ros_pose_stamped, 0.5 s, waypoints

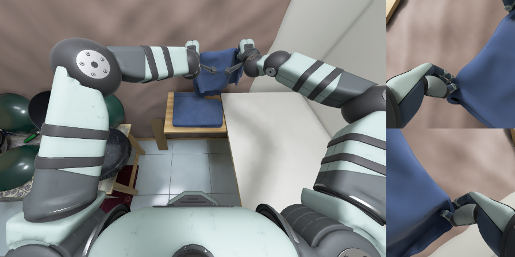R 723 -216 315, 68 -14 -72, 73 4 68, 0, tips 22 36 103, 17 51 107, 7 45 105, -11 40 102. L 711 -12 317, 69 -5 -73, -73 -2 -69, 0, tips 13 -38 102, 18 -50 106, 1 -48 105, -10 -43 103. Base. Head 0 57. Camera 126 -2 628, 54 0 -84, 0 -100 0
right_pose: {position: {x: 0.7231, y: -0.2156, z: 0.3152}, orientation: {x: 0.661, y: 0.650, z: 0.208, w: 0.312}}
right_gripper: {position: 0.0000}
right_thumb: {thumb_x: 0.0216, thumb_y: 0.0365, thumb_z: 0.1026}
right_index: {index_x: 0.0174, index_y: 0.0514, index_z: 0.1066}
right_middle: {middle_x: 0.0070, middle_y: 0.0455, middle_z: 0.1050}
right_ring: {ring_x: -0.0106, ring_y: 0.0405, ring_z: 0.1023}
left_pose: {position: {x: 0.7107, y: -0.0118, z: 0.3168}, orientation: {x: -0.656, y: 0.657, z: -0.280, w: 0.243}}
left_gripper: {position: 0.0000}
left_thumb: {thumb_x: 0.0132, thumb_y: -0.0380, thumb_z: 0.1025}
left_index: {index_x: 0.0185, index_y: -0.0505, index_z: 0.1061}
left_middle: {middle_x: 0.0015, middle_y: -0.0475, middle_z: 0.1052}
left_ring: {ring_x: -0.0105, ring_y: -0.0426, ring_z: 0.1027}
base: {forward: 0.0000, left: 0.0000, turn_left: 0.000}
head: {pan: -0.001, tilt: 1.000}

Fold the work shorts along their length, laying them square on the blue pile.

right_pose: {position: {x: 0.7451, y: -0.1855, z: 0.3126}, orientation: {x: 0.661, y: 0.641, z: 0.218, w: 0.324}}
right_thumb: {thumb_x: 0.0190, thumb_y: 0.0720, thumb_z: 0.0778}
right_index: {index_x: 0.0160, index_y: 0.0214, index_z: 0.0916}
right_middle: {middle_x: 0.0040, middle_y: 0.0346, middle_z: 0.0981}
right_ring: {ring_x: -0.0106, ring_y: 0.0412, ring_z: 0.1022}
left_pose: {position: {x: 0.7336, y: 0.0208, z: 0.3147}, orientation: {x: -0.652, y: 0.653, z: -0.293, w: 0.251}}
left_thumb: {thumb_x: 0.0188, thumb_y: -0.0715, thumb_z: 0.0790}
left_index: {index_x: 0.0161, index_y: -0.0240, index_z: 0.0926}
left_middle: {middle_x: 0.0040, middle_y: -0.0345, middle_z: 0.0983}
left_ring: {ring_x: -0.0101, ring_y: -0.0424, ring_z: 0.1018}
base: {forward: -0.0001, left: 0.0000, turn_left: 0.000}
head: {pan: 0.002, tilt: 1.000}
